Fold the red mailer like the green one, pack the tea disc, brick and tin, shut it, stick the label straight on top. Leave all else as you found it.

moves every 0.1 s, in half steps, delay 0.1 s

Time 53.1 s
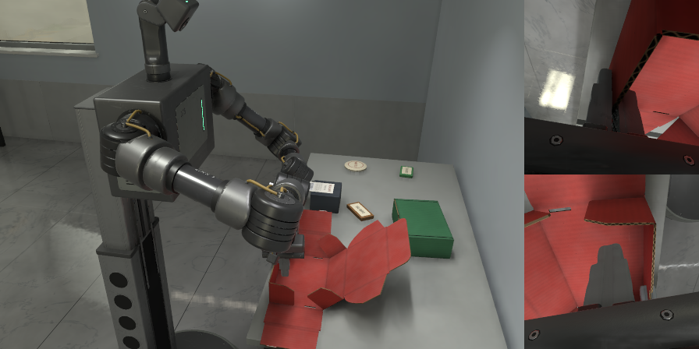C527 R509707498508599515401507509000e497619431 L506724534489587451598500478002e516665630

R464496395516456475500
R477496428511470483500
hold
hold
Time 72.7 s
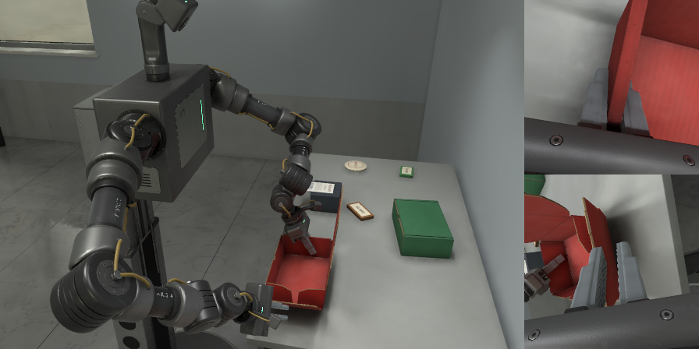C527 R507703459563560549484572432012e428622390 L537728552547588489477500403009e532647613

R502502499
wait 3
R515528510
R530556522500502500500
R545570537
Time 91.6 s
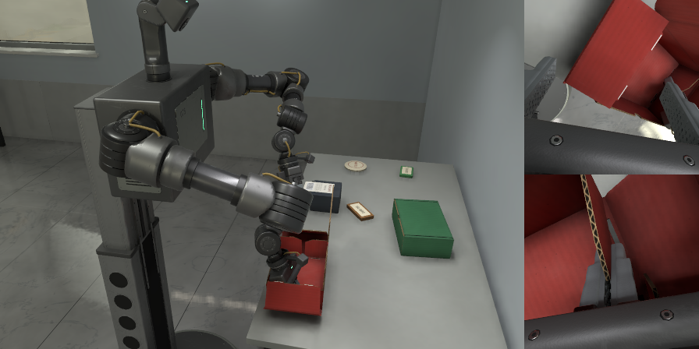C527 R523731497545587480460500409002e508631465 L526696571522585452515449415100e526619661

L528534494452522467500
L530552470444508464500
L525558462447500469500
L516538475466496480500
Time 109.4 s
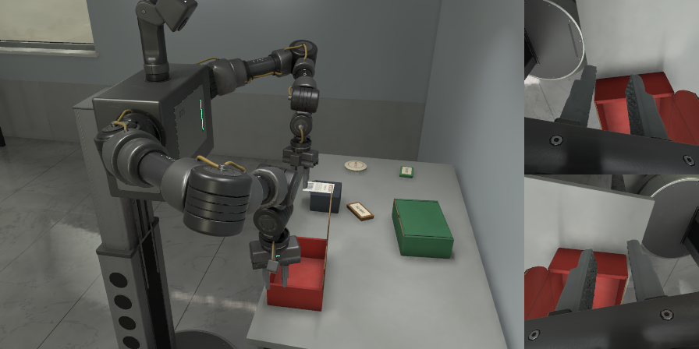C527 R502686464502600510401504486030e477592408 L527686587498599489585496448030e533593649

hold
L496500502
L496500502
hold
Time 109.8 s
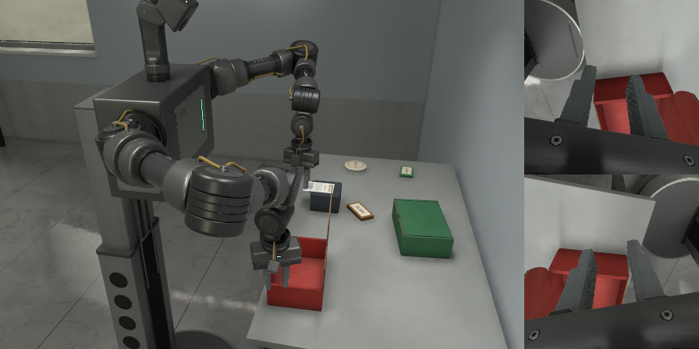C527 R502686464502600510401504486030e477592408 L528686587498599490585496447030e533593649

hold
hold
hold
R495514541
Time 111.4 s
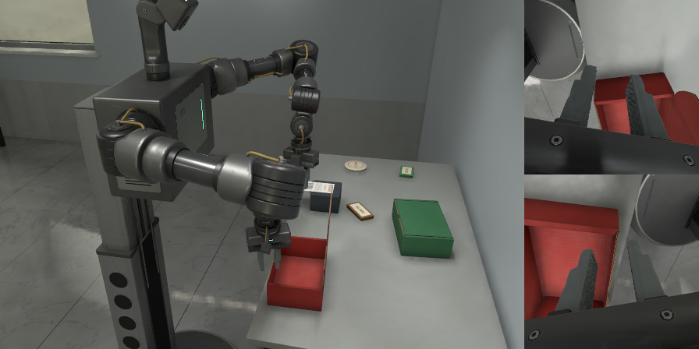C527 R499698496502600510401504486030e501602435 L527686587498599490585496447030e533593649

B500500513
B500500521
L499500503 B500500528
B500500534
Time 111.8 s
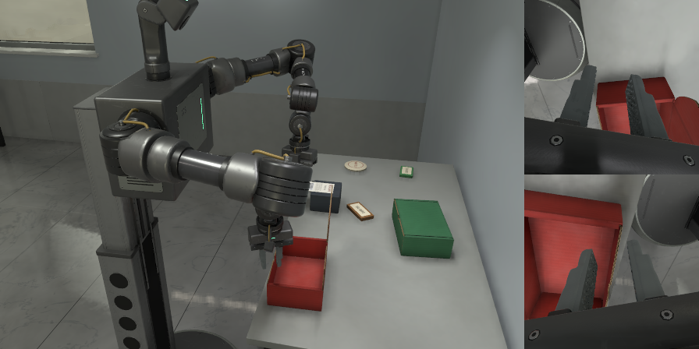C527 R501698499502600510402504482030e505602438 L526686591499599490587496450030e530593653

B500500540
R501500502 B500500546
B500500553
L498500501500498500500 B500500557
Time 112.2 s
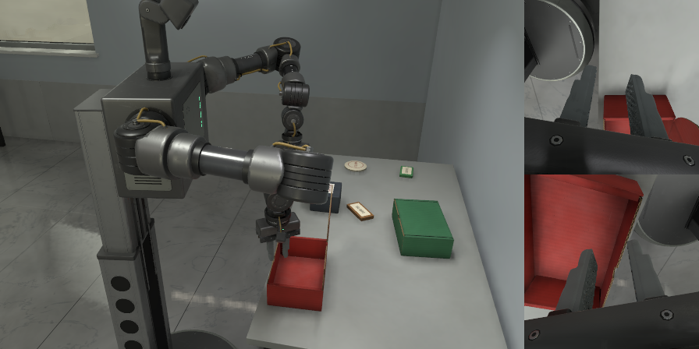C527 R506698509501600510404504471030e517602449 L520686603500599490592496461030e517593666

B500500563
R499498503 B500500568
B500500572
L499500503 B500500575
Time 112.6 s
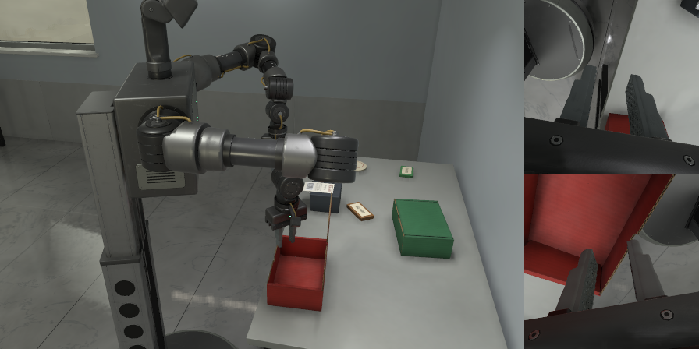C527 R512698526499600510411504454030e534602469 L509686621502599490598496479030e494593682

B500500577
B500500582
B500500584
B500500585
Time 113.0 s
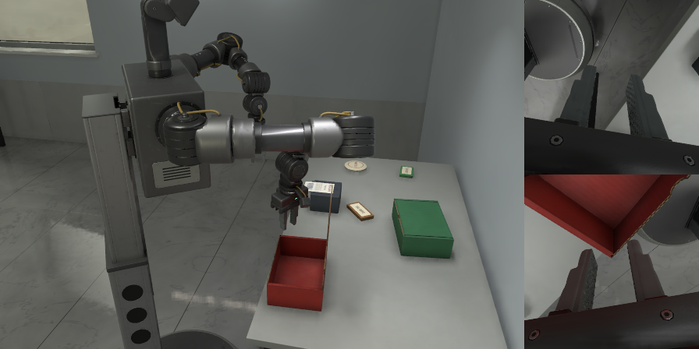C527 R515698549497600509424504435030e549602498 L490686641504599491600496502030e462593697

B500500587
B500500586
B500500587
B500500585
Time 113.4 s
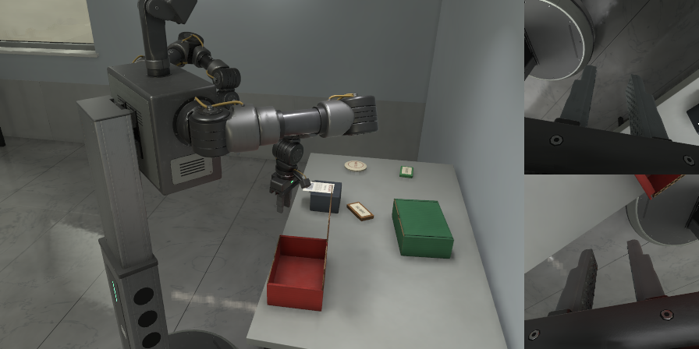C527 R512698574495600508443504418030e558602533 L464686657506599492596496527030e423593703

B500500585
B500500584
B500500580
B500500577
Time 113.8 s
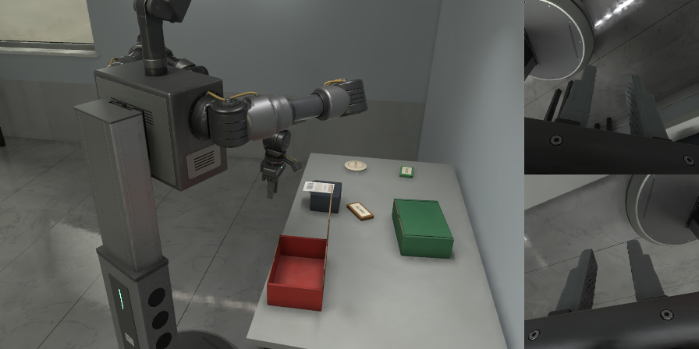C527 R503698597493600507465504406030e558602569 L436686665508599494586496550030e384593700

B500500574
B500500571
B500500566
B500500561
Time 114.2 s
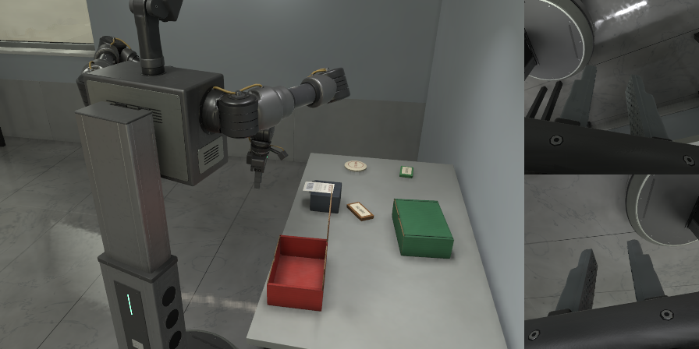C527 R490698615491600505487504401030e550602600 L410686667509599496573496568030e352593689

B500500555
B500500549
L504498498 B500500544
R502500499 B500500538
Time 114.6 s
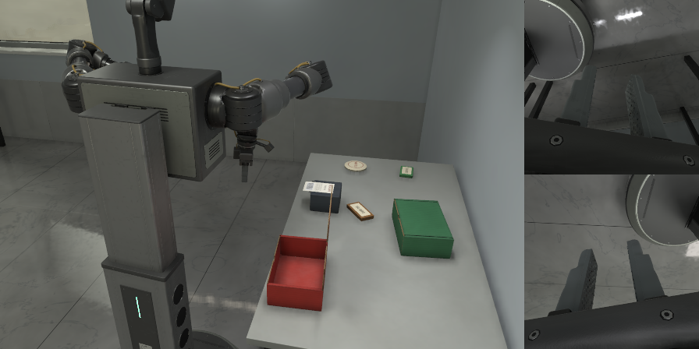C527 R478697626491600503504504400030e540602621 L391686664510599497561496579030e329593677

B500500532
R502500499 B500500525
B500500517
R504500498 L503500501 B500500510
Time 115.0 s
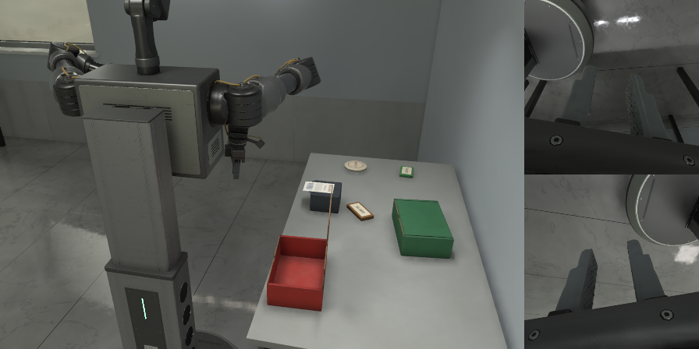C527 R471697632491600502514504401030e532602633 L380686661510599498553496585030e318593668

B501500503
B509500492
B522500478
R502502504 L503502505498502501500 B536499463
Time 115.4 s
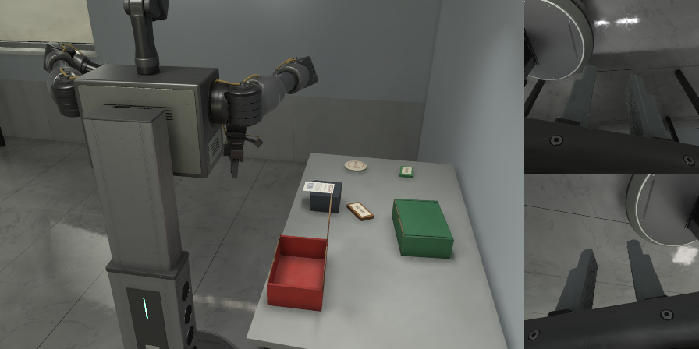C527 R470697633491600503515504401030e532602636 L379686661510599499552496585030e317593668

B548498451
R506506508 L507504510 B557497443
B561497441
B561497441
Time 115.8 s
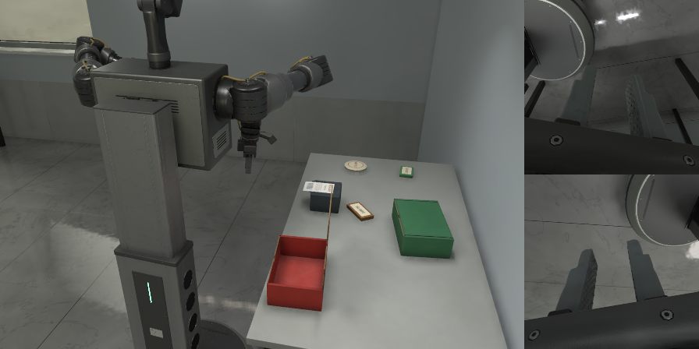C527 R486697644491600504501504400030e547602638 L399686684510599497563496577030e339593698

B556497445
L500498496 B548498451
B537498464
L497498495 B524499477
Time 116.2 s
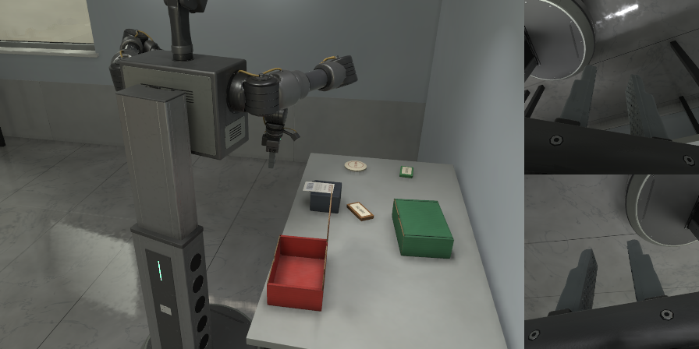C527 R508698654491600505485503401030e567602638 L429687708509599495575497566030e371593732

L493496495
R493496495 L490496494
hold
R496498497500500500500
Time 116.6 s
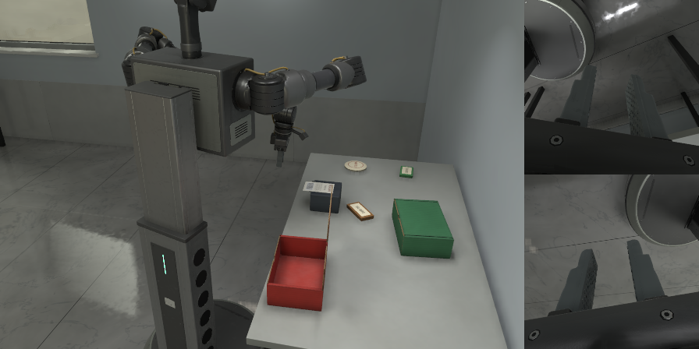C527 R514698656491599505481503402030e572603638 L437686713508599494578497563030e380593739

R504502503
hold
hold
hold
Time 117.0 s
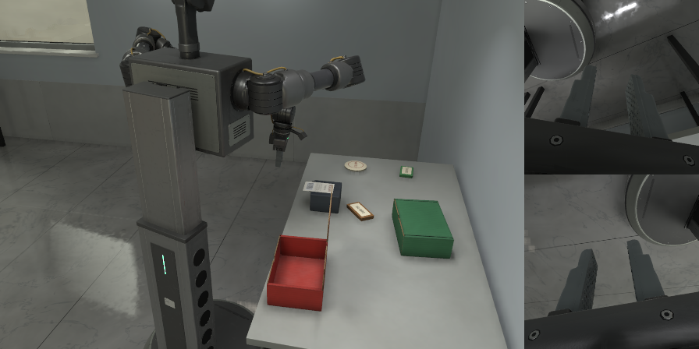C527 R513698656491599505481503402030e572603637 L437686713509599495578497563030e380593739

hold
hold
hold
R548508522503526501540
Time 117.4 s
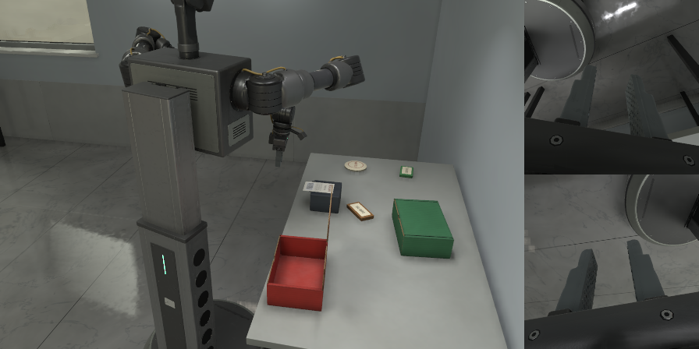C527 R513698656491600505481504402030e572603637 L436686713509599495578496563030e380593739

R593514543507550501540
R627520554509566500540
R630520555510568501540
R631520557511568503540e537508434
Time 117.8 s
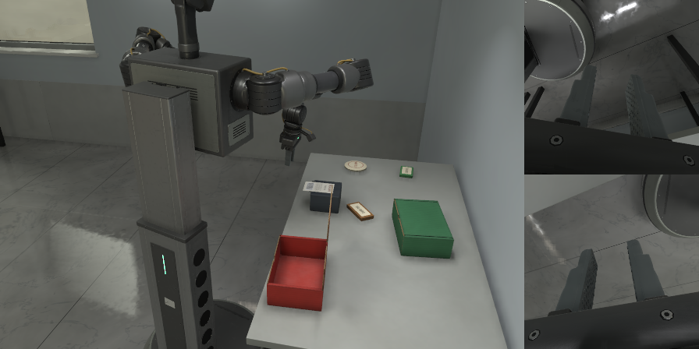C527 R527700662493599510457506410030e579604628 L436686713509599495578497563030e380593739

R626518557513568502540
R627518559514568504540
R626518557514568506540
R628520556514566509540
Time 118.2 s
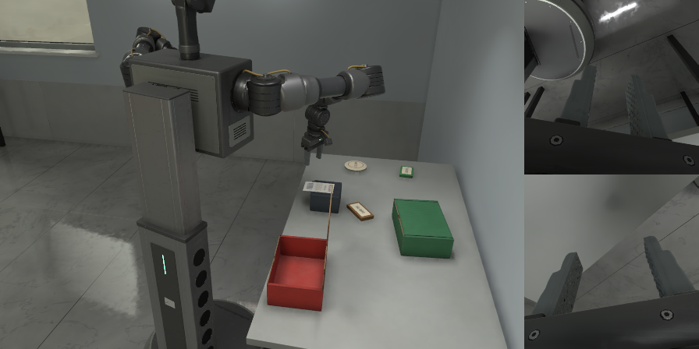C527 R552704673498598520421510439067e585606616 L436686713509599495578497563030e380593739

R627520554515566510528
R629518558516566512500e501524490
R624518558517564511500
R625518560517564511500
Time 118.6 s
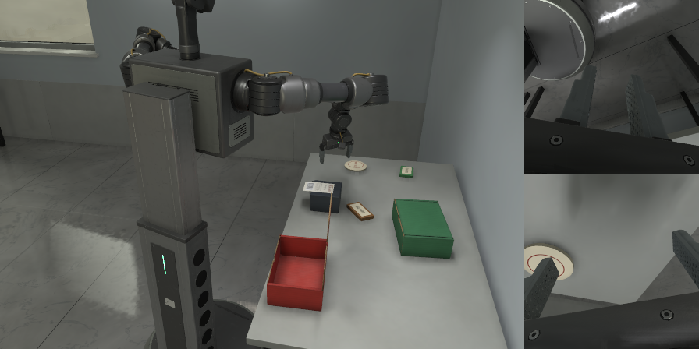C527 R577708684502596528402508480110e587612611 L437686713509599495578497563030e380593739

R618518555517562514500
R576512536512540509500
R534506516506518503500
hold
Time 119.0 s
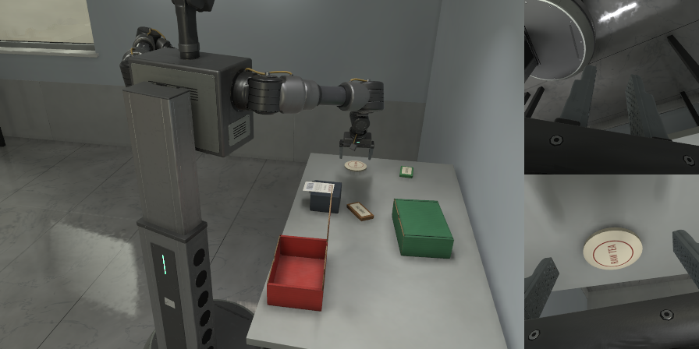C527 R599711693507593536402500518110e585618614 L436686713509599495578497563030e380593739

hold
hold
hold
hold
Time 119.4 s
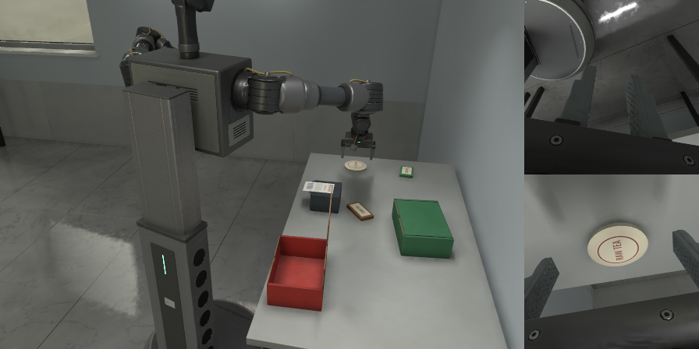C527 R599711694507593537402500520110e585618614 L436686713509599495578497563030e380593739

R498500501
hold
hold
R498504501 L500504500
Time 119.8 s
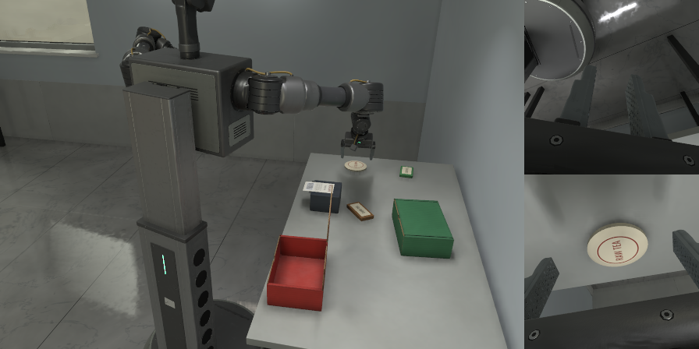C527 R599711694507593537402500520110e585618614 L436686713509599495578497563030e380593739

R500518500e499514503 L500518500e500518500
R500536500e499532503 L500536500e500536500
R500550500e498546501 L500550500e500548500
R500552500e498548501 L500550500e500548500
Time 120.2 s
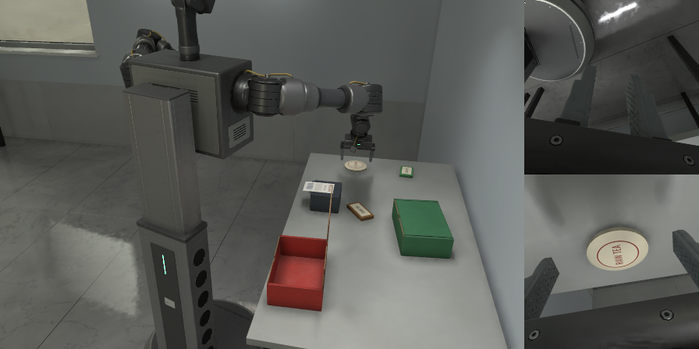C527 R599714694507593537402500520110e585621614 L436690713509599495578497563030e380596739

R500546500e500544500 L500546500e500544500
R500530500e504536498 L500532500e499534498
R500512500
hold
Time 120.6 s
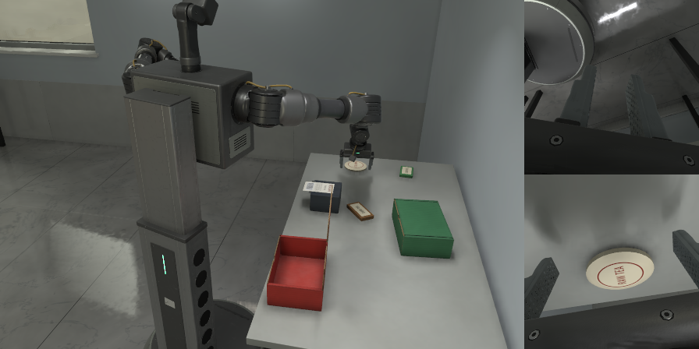C527 R599723694507593537402500520110e585630614 L436699713509599495578497563030e380605739

hold
hold
hold
R512488552502524499500 L500500500
